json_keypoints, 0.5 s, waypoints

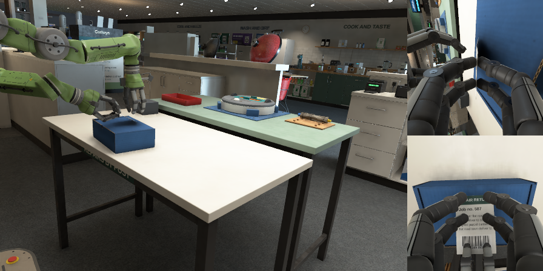R 620 -91 137, 9 0 -100, -1 -100 0, 22, tips 19 -19 146, 18 20 147, -18 19 146, -18 -19 146. L 534 -92 131, 90 2 -43, -43 -2 -90, 0, tips 19 9 145, 18 -5 144, -18 -4 145, -18 9 145. Base. Camera 87 -1179 389, 62 73 -28, 78 -63 7
{"right": {"points": [609.6, -91.2, 256.8, 620.6, -69.8, 137.3, 620.1, -112.1, 137.2], "thumb": [18.7, -18.7, 146.2], "index": [18.4, 19.6, 146.9], "middle": [-18.4, 18.9, 146.5], "ring": [-18.4, -18.6, 146.3]}, "left": {"points": [425.9, -94.9, 182.6, 530.2, -92.1, 122.4, 538.7, -91.7, 140.5], "thumb": [18.6, 8.9, 144.8], "index": [18.4, -5.1, 144.2], "middle": [-18.4, -4.4, 144.6], "ring": [-18.4, 9.1, 144.8]}, "base": [0.0, 0.0, 0.000]}

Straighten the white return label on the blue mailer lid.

{"right": {"points": [607.2, -91.3, 216.3, 619.7, -70.1, 97.0, 619.1, -112.0, 96.8], "thumb": [18.7, -19.1, 146.2], "index": [18.4, 19.6, 146.8], "middle": [-18.4, 18.8, 146.5], "ring": [-18.4, -18.5, 146.2]}, "left": {"points": [430.6, -95.0, 174.9, 533.4, -91.9, 112.2, 542.3, -91.6, 130.0], "thumb": [18.5, 6.9, 144.0], "index": [18.4, -2.1, 142.8], "middle": [-18.4, -0.8, 142.8], "ring": [-18.4, 5.1, 143.1]}, "base": [-0.1, -0.1, 0.000]}
